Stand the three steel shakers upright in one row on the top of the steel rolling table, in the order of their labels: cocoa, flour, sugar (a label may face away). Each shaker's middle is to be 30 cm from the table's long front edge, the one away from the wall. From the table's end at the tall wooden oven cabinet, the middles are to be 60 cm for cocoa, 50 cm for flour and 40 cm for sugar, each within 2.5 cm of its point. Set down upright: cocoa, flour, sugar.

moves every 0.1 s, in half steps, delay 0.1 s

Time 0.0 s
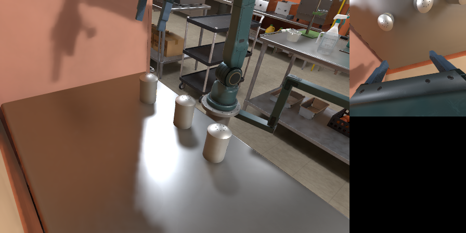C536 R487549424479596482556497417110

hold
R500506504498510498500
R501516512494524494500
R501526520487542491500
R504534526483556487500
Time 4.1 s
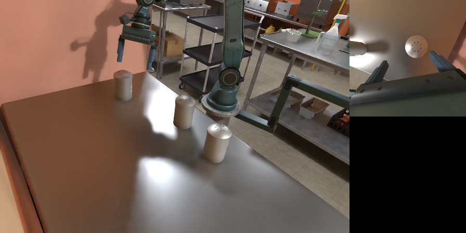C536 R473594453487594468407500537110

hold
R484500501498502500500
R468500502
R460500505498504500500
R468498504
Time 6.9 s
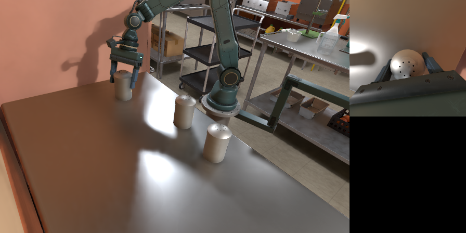C536 R462613447486593467408500539068

R500500500500500500490
R503490492500500500490
R511472479500500500490
R521454455
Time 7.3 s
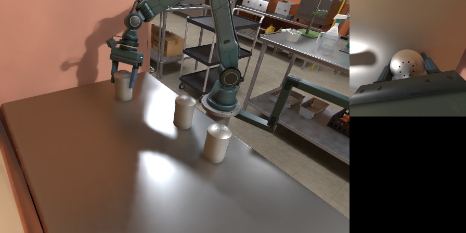C536 R463612446486593467408500539068

R533446428
R546452403
R551464393
R553478388
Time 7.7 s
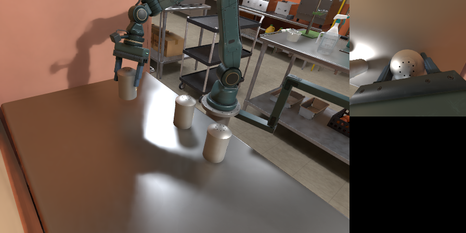C536 R470603432486593467408500539068

R555484386500498500500
R555490386
R555492388
R555496386
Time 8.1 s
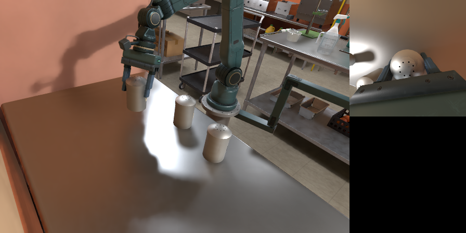C536 R480600410486594468408500538068

R553498388
R555500386498498500500
R555500384
R555504386
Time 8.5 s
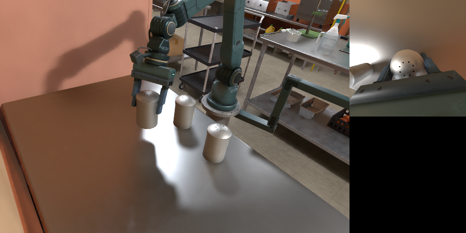C536 R491600388486593467407500538068

R553504386
R555508386
R553510388500498500500
R550514397
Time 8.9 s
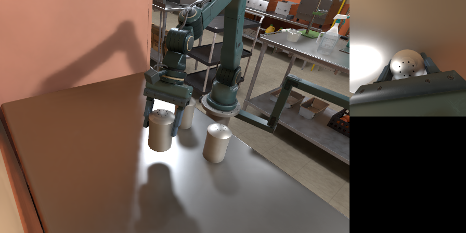C536 R501601366486593467407500538068

R544516407
R537522425
R525526450
R512522471
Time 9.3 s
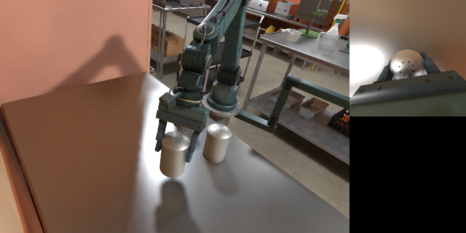C536 R509605349487593467407500537068

R505512488
hold
hold
hold
R500510502
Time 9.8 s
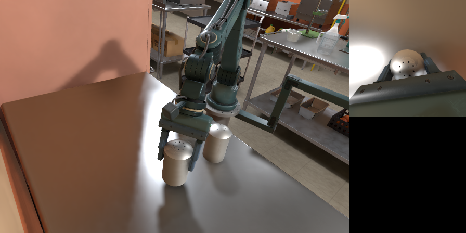C536 R511607346487593467407500537068

R500520502
R500524500
R498520500
R498516500
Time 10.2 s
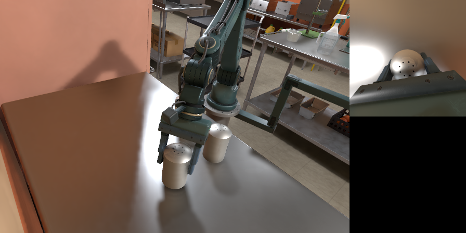C536 R511611346487593467407500537068

R500512500
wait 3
R500502500500500500540
R500502500500500500540
R500502500500500500540
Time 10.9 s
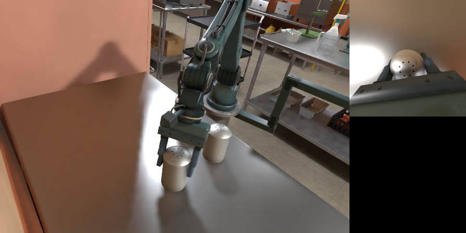C536 R510613346487593467407500537068

R500502500500500500540
R500502500500500500538
hold
hold
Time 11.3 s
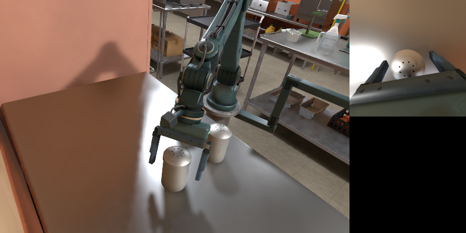C536 R510613346487593467407500537110

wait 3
R503478510
R505452518
R510424527
R516416533500498500500
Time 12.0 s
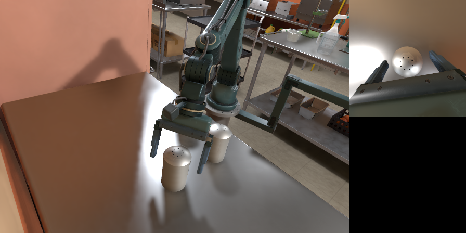C536 R511607348487593466407500537110

R537426550502496500500
R558448562502494500500
R575470571502492500500
R579482575502492500500
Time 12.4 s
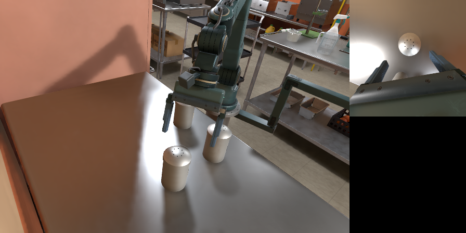C536 R519594358488593467406500534110

R579490575502492498500
R577494571502492498500
R570496564
R562500554500494500500
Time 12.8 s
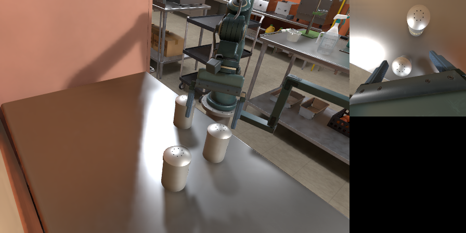C536 R534592372490594467404500529110

R547508539
R534512528502496500500
R517510513
hold
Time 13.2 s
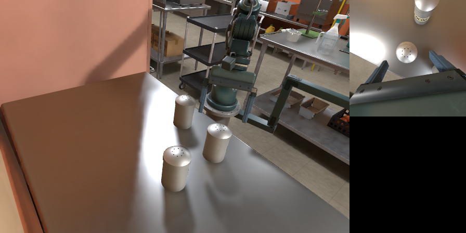C536 R543594380490594467404500527110

hold
hold
R499522492
R497544484
R496564476
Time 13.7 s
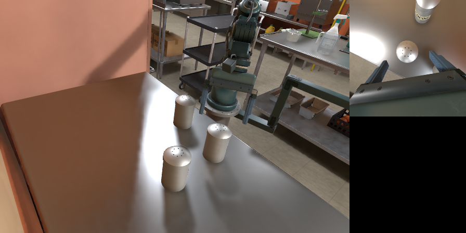C536 R543596379491594467404500527110

R494566476
R495560478
R495550482
R495538486
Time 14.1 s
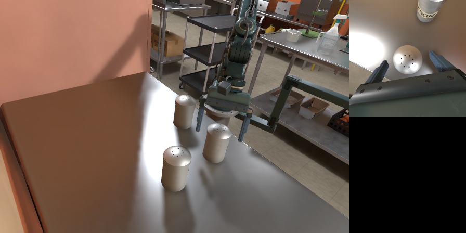C536 R542608375491594467404500527110

R497526490
R498514494
R500506498
hold
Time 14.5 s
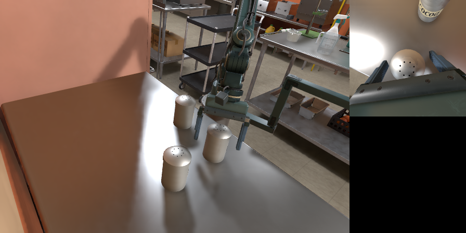C536 R541613373491594467404500527110

hold
hold
R500500500500500500460
R500500500500500500460
R500500500500500500460
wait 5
R500500500500500500460
